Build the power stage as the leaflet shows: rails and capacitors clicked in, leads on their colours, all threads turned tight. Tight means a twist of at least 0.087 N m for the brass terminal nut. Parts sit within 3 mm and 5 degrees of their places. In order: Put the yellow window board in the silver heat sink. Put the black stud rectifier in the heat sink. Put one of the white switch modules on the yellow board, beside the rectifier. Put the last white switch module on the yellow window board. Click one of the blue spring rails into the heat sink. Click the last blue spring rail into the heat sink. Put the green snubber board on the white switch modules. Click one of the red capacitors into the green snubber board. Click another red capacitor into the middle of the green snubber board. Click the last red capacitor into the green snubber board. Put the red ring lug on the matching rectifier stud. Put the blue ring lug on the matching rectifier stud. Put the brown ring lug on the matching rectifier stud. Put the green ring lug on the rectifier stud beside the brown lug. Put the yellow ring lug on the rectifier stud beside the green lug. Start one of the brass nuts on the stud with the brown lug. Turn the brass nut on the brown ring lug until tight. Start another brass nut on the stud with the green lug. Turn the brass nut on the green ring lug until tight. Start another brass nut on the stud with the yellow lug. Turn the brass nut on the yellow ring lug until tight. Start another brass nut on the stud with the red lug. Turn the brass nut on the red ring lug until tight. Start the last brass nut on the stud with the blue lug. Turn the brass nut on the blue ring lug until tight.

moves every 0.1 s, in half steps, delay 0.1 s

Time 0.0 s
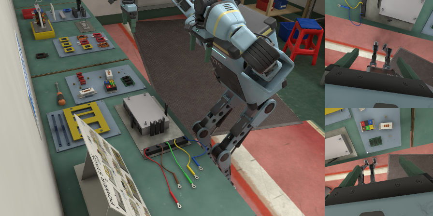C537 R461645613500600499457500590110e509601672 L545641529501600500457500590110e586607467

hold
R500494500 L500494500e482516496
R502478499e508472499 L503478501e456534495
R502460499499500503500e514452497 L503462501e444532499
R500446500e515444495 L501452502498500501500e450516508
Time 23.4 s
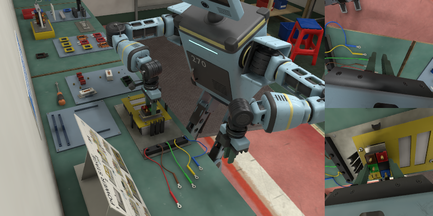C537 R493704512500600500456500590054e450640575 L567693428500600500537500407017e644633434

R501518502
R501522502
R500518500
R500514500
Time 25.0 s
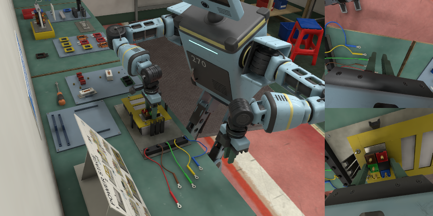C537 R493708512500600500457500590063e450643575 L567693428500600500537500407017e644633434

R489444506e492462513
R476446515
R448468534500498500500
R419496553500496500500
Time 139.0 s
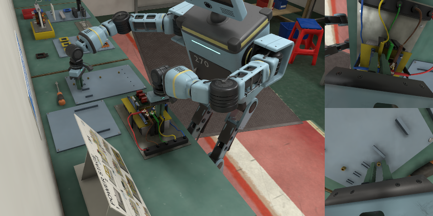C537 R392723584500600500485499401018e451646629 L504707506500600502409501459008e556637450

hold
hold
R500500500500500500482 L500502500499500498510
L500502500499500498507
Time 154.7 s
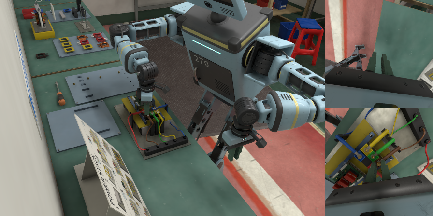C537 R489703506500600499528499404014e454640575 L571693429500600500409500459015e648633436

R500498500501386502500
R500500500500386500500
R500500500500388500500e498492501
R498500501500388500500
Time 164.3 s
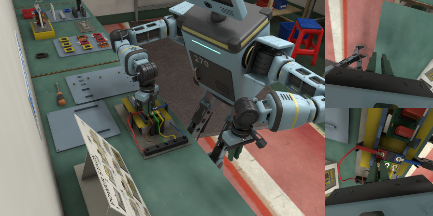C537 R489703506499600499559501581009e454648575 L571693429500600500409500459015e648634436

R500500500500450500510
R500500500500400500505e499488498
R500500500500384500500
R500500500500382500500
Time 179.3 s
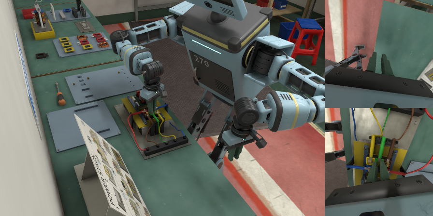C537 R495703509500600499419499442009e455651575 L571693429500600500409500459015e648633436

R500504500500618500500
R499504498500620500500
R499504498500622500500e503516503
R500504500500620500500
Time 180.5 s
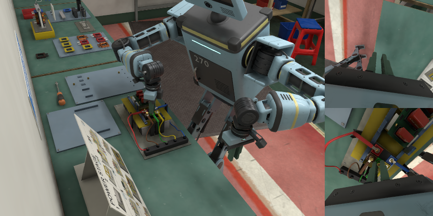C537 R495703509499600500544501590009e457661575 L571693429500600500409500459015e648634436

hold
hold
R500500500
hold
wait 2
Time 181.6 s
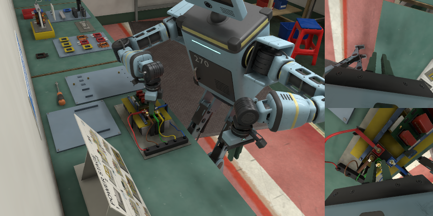C537 R495704509499600499495501600014e457659575 L571693429500600500409500459015e648634436

R500500500500382500500
R498498501500382500500
R498498501500380500500
R500500500500382500500e497480499
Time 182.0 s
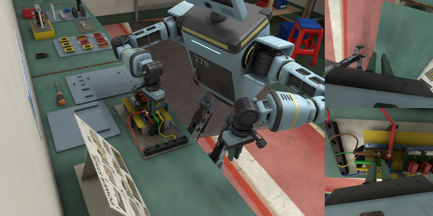C537 R494703509500600499419500558014e455655576 L571692429500600500409500459015e648634436

R502500499500384500500
R500500500501382502500
R500502500501382502500
R500500500500380500500
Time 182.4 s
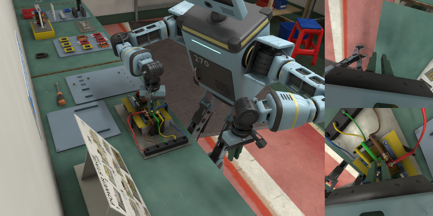C537 R495704509499600499404499473014e455652575 L571693429500600500409500459015e648633436

R500498500502382499500e497480497
R500498500500382500500
R500500500500384500500
R500500500500380500500
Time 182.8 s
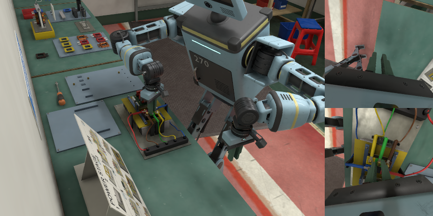C537 R495703509500600500460500408014e454649575 L571693429500600500409500459015e648634436

R500500500500380500500e497482499
R500500500500382500500
R500498500500382500500
R500500500500382500500
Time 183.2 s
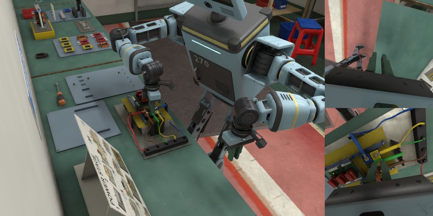C537 R495703509500600500556500417014e454646574 L571693429500600500409500459015e648634436

R500498500498382501500
R500498500500382500500e499486498
R500498500500382500500
R500500500500390500500
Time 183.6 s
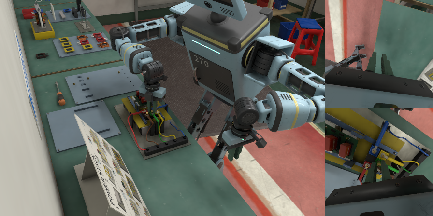C537 R495703509500600500600500491014e454644574 L571693429500600500409500459015e648634436

R500502500500430500500
R500500500500474500500
hold
hold
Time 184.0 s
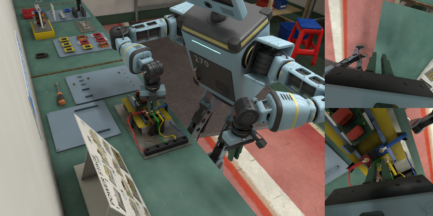C537 R495703509500600500599500512014e454644574 L571693429500600500409500459015e648634436

R500500500500548500486
R500500500500596500500e500502500
R500500500500612500500
R500500500500612500500
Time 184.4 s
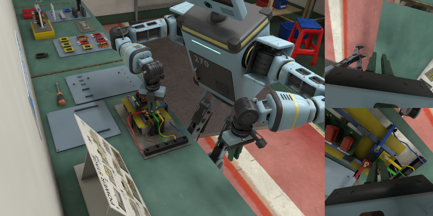C537 R495703509500600500590500457009e454645574 L571693429500600500409500459015e648634436

R500500500500612500500
R500500500500612500500e500506500
R500500500500614500500
R500500500500618500500
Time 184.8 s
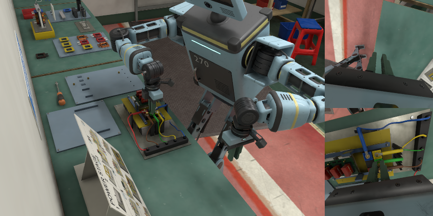C537 R495703509500600500526500404009e454647575 L571693429500600500409500459015e648634436

R500500500500618500500
R500500500500618500500e503508501
R500500500500618500500
R500500500500620500500
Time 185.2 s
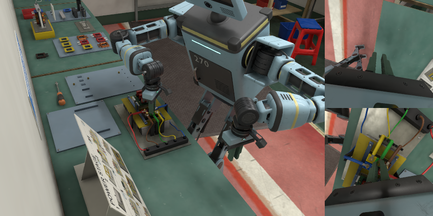C537 R495703509500600499441499419009e455649575 L571692429500600500409500459015e648633436

R500500500500618500500e500510500
R500500500500620500500
R500500500500620500500
R500500500500620500500
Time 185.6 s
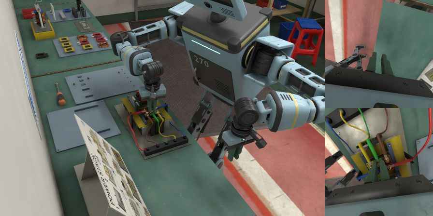C537 R495703509499600500400499495009e455652575 L571693429500600500409500459015e648634436

R500500500500618500500e503510501
R500500500500618500500
R500500500500618500500
R500500500500618500500e503516501
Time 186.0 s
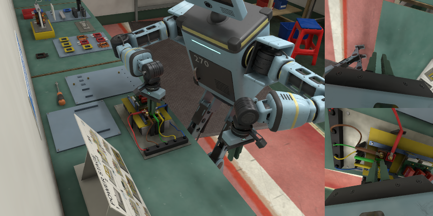C537 R494703509500600500443500582009e456656575 L571693429500600500409500459015e648634436

R500500500500620500500
R502500499498618501500
R502500499498618501500e505516502
R500500500500616500500
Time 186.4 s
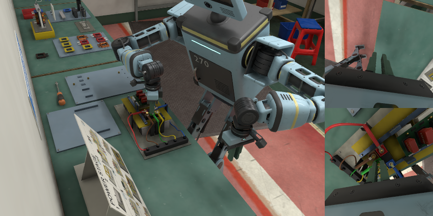C537 R495703509499600500517501598009e457659575 L571692429500600500409500459015e648634436

R500500500499582498500
R500500500500536500500
R500500500500508500500
hold
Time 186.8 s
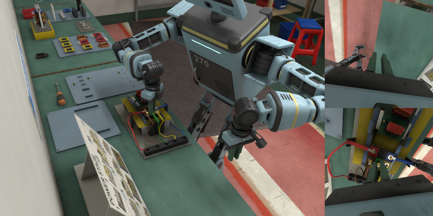C537 R495703509500600500553500585009e458661575 L571693429500600500409500459015e648633436

R500500500500498500510
R500500500500464500505
R500500500500416500500e494482500
R500500500500390500500
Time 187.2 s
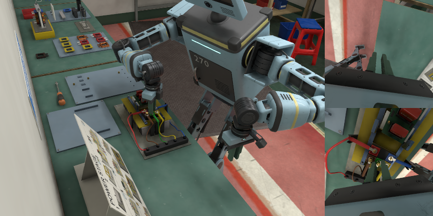C537 R495703509500600500525500597014e457660575 L571693429500600500409500459015e648633436

R500500500500382500500
R500500500500382500500e494480500
R500500500500382500500
R500500500500382500500
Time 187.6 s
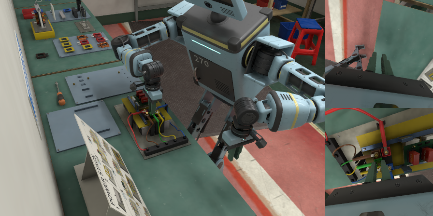C537 R495703509500600499440500580014e456656575 L571693429500600500409500459015e648634436

R500500500500382500500
R500500500500380500500e496480499
R500500500500382500500
R500500500500382500500
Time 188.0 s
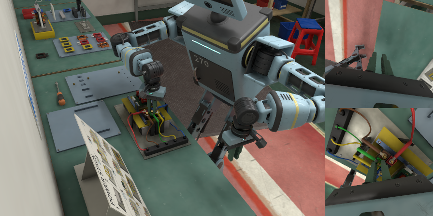C537 R495703509500600499400500503014e455652575 L571692429500600500409500459015e648634436

R500500500501384502500
R500498500501382502500
R500500500500382500500e497482499
R500500500500380500500
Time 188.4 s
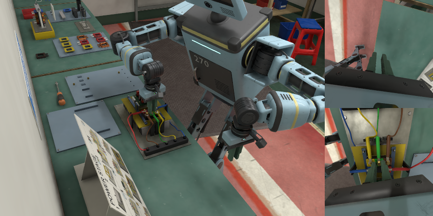C537 R495703509500600500435499424014e455649575 L571693429500600500409500459015e648634436

R500500500500380500500
R501502502500380500500
R500500500500382500500
R500498500500384500500e499484496
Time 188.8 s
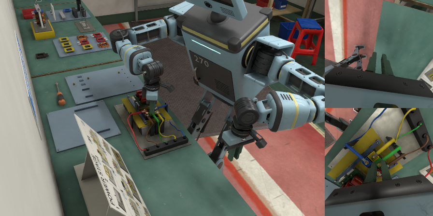C537 R495703509500600499518500402014e454648575 L571693429500600500409500459015e648634436

R500500500500380500500
R500500500500380500500
R499498498500382500500
R500500500500384500500e499486498
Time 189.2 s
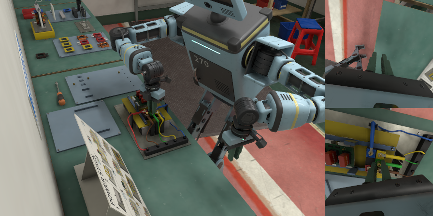C537 R495703509500600500588500452014e454645574 L571692429500600500409500459015e648634436

R500500500500384500500
R500500500500416500500
R500500500500462500500
hold
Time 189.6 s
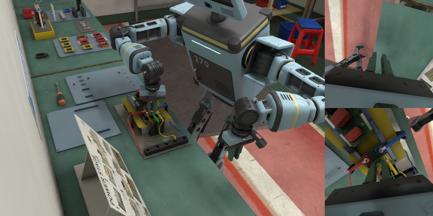C537 R495703509500600500599500511014e454644574 L571693429500600500409500459015e648634436

hold
R500500500500548500486
R500500500500596500500
R500500500500612500500e501504502
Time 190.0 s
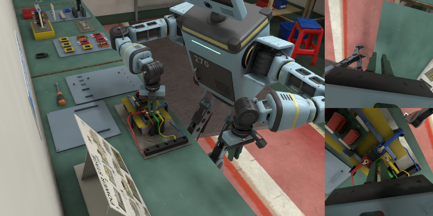C537 R495703509500600500597500476009e454645574 L571693429500600500409500459015e648634436

R500500500500612500500
R500500500500614500500
R500500500500618500500
R500500500500620500500e500506500
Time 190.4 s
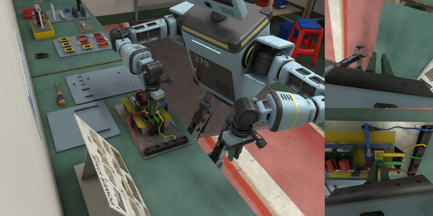C537 R495703509500600500545500411009e454647575 L571693429500600500409500459015e648633436

R500500500500618500500
R500500500500618500500
R500500500500620500500
R500500500500618500500e501508502
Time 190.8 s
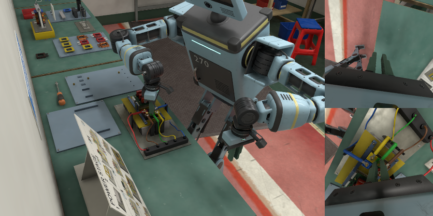C537 R495703509500600500458499409009e454649575 L571693429500600500409500459015e648634436

R500500500500618500500
R500500500500618500500
R501500502500618500500
R501500502500620500500e503510501
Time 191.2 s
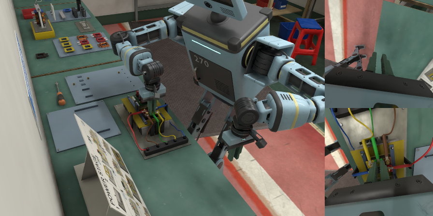C537 R495703509500600500403499476009e455652575 L571693429500600500409500459015e648634436

R500500500500618500500
R500500500500616500500
R500500500500618500500e503514501
R502500499500618500500
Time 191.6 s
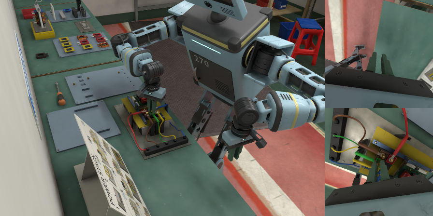C537 R494703509499600500421500561009e456654575 L571693429500600500409500459015e648633436

R502500499500618500500
R500500500499618498500e503514501
R500500500497620499500
R500500500498618501500
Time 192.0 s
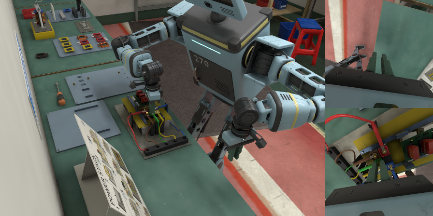C537 R494703509500600499498501600009e456658575 L571693429500600500409500459015e648634436

R500500500500616500500
R500500500500578500500e504510499
R500500500500530500500
hold
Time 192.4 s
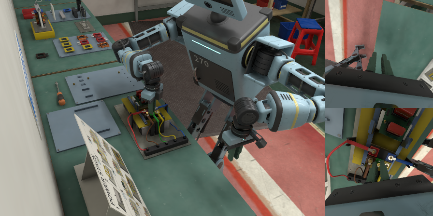C537 R495703509500600500553501585009e457661575 L571693429500600500409500459015e648634436

hold
R500500500500450500510
R500500500500400500505
R500500500500382500500e494478500
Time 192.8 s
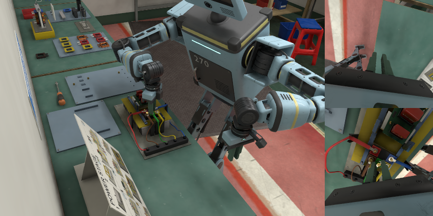C537 R494703509499600500519501598014e457659575 L571693429500600500409500459015e648634436

R502500499500382500500
R500500500500380500500
R500502500500380500500
R500500500500382500500e496480499
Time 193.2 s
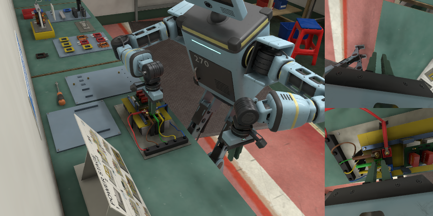C537 R495704509500600499435500576014e456656575 L571693429500600500409500459015e648634436

R500498500500382500500
R500500500500382500500
R500500500500382500500
R500500500500380500500e497482497
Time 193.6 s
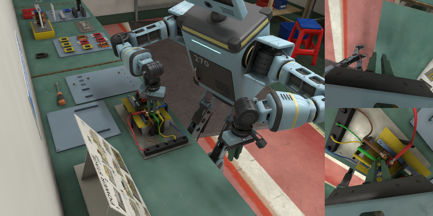C537 R495703509500600500400500497014e455652575 L571693429500600500409500459015e648633436

R499500498500382500500
R499500498500380500500
R502500499500380500500
R500500500500382500500e499484498
